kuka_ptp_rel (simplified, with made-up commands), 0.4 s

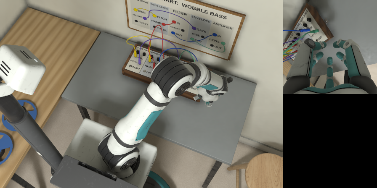R joints 30 32 114 -141 -30 -61, 552 -192 962, 30 19 -94, -95 7 -29, 42, tips 0 -29 147, 27 -9 147, 17 23 146, -17 23 146, -27 -9 147. Torso joints 767. Base. Camera -238 -257 2347, 43 22 -88, 41 -91 -3

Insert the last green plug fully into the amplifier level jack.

PTP_REL {A1 5.12, A2 -6.05, A3 8.12, A4 -0.13, A5 -0.26, A6 -0.26}
GRIP(42.2)
